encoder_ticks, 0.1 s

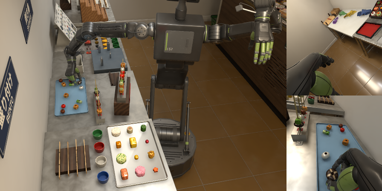R joints 20 89 -139 57 72 80 62, 43 -643 20, 10 41 -91, 97 -25 0, 18, tips 15 23 124, 15 68 125, 6 44 68, -10 41 61, -21 40 55. L joints 132 51 -87 85 92 -97 34, 482 288 553, 0 0 -100, -100 0 0, 96, tips 15 12 123, 21 -106 124, 4 -106 125, -13 -107 122, -28 -104 102. Torso joints 465. Base. Camera 1566 -160 1161, -78 -2 -63, -5 100 3
2272,3059,466,2698,2870,2959,2754,18,15,23,124,15,68,125,6,44,68,-10,41,61,-21,40,55,3547,2629,1063,3018,3100,940,2440,96,15,12,123,21,-106,124,4,-106,125,-13,-107,122,-28,-104,102,465,0,0,2048

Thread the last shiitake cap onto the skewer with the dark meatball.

2293,3103,491,2730,2818,2937,2758,3,15,27,124,15,64,125,6,44,68,-10,41,61,-21,40,55,3546,2630,1063,3018,3100,941,2440,96,15,12,123,21,-106,124,4,-106,125,-13,-107,122,-28,-104,102,465,0,0,2048
